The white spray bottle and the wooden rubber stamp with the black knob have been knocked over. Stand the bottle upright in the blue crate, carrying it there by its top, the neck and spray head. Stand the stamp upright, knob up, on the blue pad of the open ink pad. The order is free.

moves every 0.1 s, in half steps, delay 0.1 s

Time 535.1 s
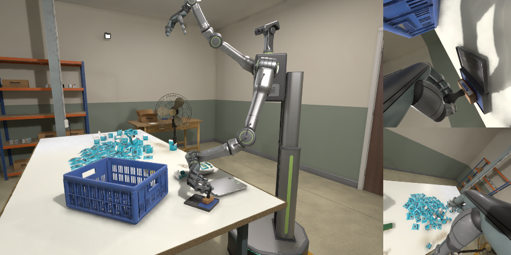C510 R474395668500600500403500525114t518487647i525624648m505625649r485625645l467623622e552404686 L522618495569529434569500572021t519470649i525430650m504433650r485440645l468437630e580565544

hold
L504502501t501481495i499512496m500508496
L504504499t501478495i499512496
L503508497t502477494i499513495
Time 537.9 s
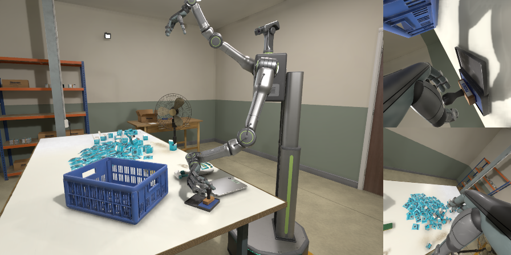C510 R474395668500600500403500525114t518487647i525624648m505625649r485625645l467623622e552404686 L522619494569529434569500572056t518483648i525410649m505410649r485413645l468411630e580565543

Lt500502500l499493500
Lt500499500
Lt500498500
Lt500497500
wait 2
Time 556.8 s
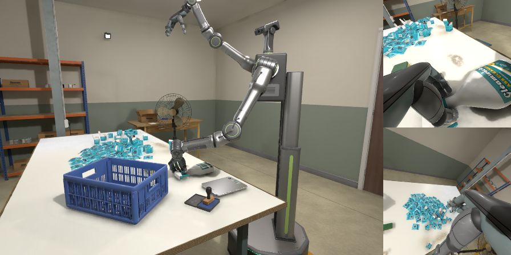C510 R474395668500600500403500525114t518487647i525624648m505625649r485625645l467623622e552404686 L490632586535593514550495413038t518483648i525426649m505429649r485414644l467421630e561557544

Li500505500m500505500
Li500505500m500505500
Li500505500m500505500
Li500505500m500505500
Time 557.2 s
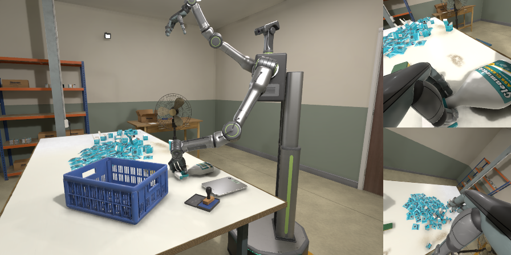C510 R474395668500600500403500525114t518487647i525624648m505625649r485625645l467623622e552404686 L490632586535593514550495413032t518483648i525432649m505435649r485414644l467420630e561557544

Li500505500
Li500505500
Lt501484498i500504498m500501499r500500501
Lt501477497i500506497m500503498r500501500l500501500
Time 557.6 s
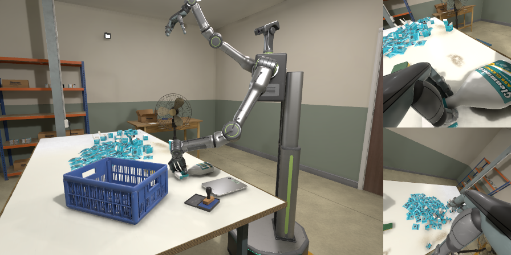C510 R474395668500600500403500525114t518487647i525624648m505625649r485625645l467623622e552404686 L490632586535593514550495413027t518483648i525438649m505439649r485414644l467420630e561557544

hold
Lt501478496i499509496m500505497r500502500
Lt502475494i499511495m500506496l501503500
Lt502471493i499512494m501507496r500503500
Lt503468492i499514494m501508496r500504500
Lt503465491i498516493m501509496l500504499
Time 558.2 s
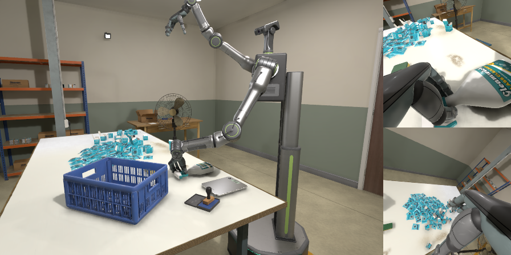C510 R474395668500600500403500525114t518487647i525624648m505625649r485625645l467623622e552404686 L490632586535593514549495413022t518477648i525437648m505438648r485415644l467419630e560557544

L504494501t503463489i498517492m500510495r500505499
L506484502496498505500
L510470501493498510500l502503500
L516452502488500520500
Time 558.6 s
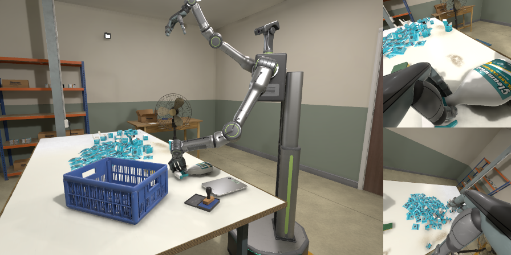C510 R474395668500600500403500525114t518487647i525624648m505625649r485625645l467623622e552404686 L490632586534593514549495413021t518477648i523437648m504439649r485416644l466421630e561557544

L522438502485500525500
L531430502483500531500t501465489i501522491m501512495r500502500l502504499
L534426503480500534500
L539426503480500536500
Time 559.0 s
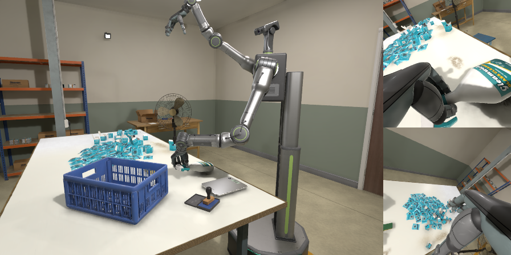C510 R474395668500600500403500525114t518487647i525624648m505625649r485625645l467623622e552404686 L492623585521598506550495414016t520472647i522437648m504440648r485419644l466421630e573561540

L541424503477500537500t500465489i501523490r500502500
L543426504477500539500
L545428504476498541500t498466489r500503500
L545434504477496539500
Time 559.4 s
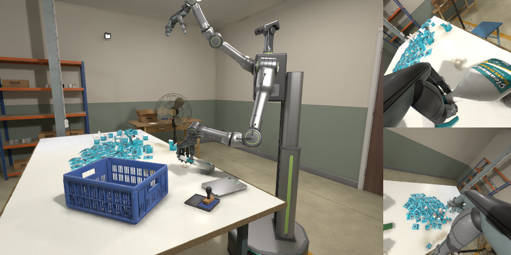C510 R474395668500600500403500525114t518487647i525624648m505625649r485625645l467623622e552404686 L498611585498600493552495415015t522473648i525437650m502443648r485420644l467423629e588566538

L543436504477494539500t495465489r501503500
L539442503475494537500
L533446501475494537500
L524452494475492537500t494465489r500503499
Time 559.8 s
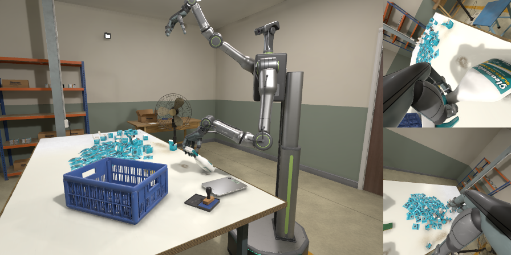C510 R474395668500600500403500525114t518487647i525624648m505625649r485625645l467623622e552404686 L504600585474594478556496417015t522473648i526437650m503443648r485422644l467423629e605571545

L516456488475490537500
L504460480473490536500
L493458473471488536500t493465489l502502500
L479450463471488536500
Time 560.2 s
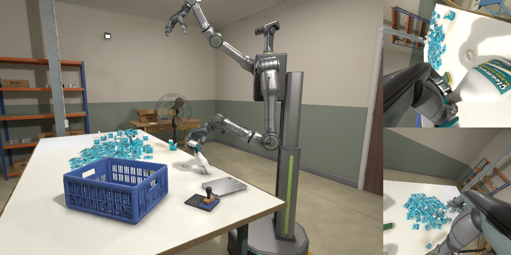C510 R474395668500600500403500525114t518487647i525624648m505625649r485625645l467623622e552404686 L506592582455581462561497421015t522473648i526437650m503443648r485423644l467423629e619573557

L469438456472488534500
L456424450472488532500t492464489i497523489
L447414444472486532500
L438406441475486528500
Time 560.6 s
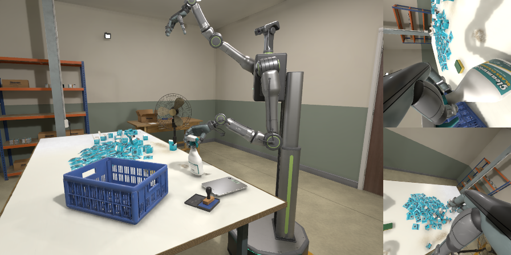C510 R474395668500600500403500525114t518487647i525624648m505625649r485625645l467623622e552404686 L500582573444563446567497426015t521473648i526437650m503443648r485423644l468423630e623574562

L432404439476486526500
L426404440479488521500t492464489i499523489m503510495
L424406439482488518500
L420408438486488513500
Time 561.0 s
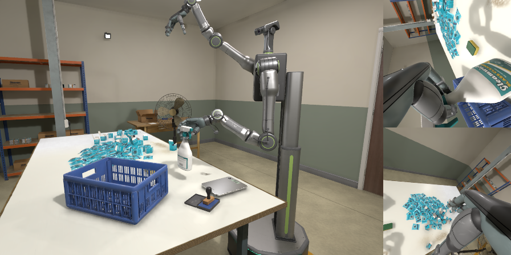C510 R474395668500600500403500525114t518487647i525624648m505625649r485625645l467623622e552404686 L489566561440545434574499432016t520474648i524438649m503443648r485423644l467423630e612573554

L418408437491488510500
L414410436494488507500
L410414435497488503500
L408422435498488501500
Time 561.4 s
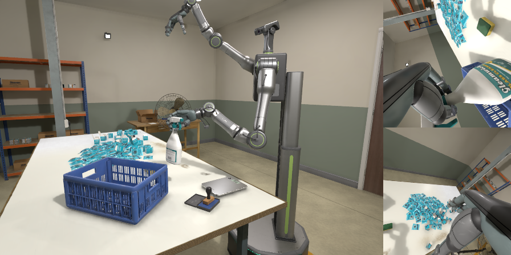C510 R474395668500600500403500525114t518487647i525624648m505625649r485625645l467623622e552404686 L474551550442537427578499438016t519474648i525438649m503443649r485423644l468422630e591567539

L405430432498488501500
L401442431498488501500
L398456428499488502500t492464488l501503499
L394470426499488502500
